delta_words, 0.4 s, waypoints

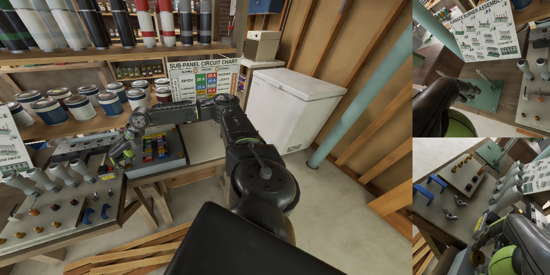R -319 447 358, -1 100 -1, -95 -1 -31, 4, tips 6 34 125, 25 61 126, 7 45 69, -10 42 62, -22 41 56. L -549 214 60, 0 100 0, 88 0 -48, 96, tips 15 12 123, 21 -106 124, 4 -106 125, -13 -107 122, -28 -104 102. Base. Head -61 40. Camera 1360, 0 64 77, 100 0 0

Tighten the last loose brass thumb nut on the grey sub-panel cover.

R right 0 tipaway 0 close 4t513514495i493488495m500500500l500500500 L left 1 near 1 tipaway 0 B500500500
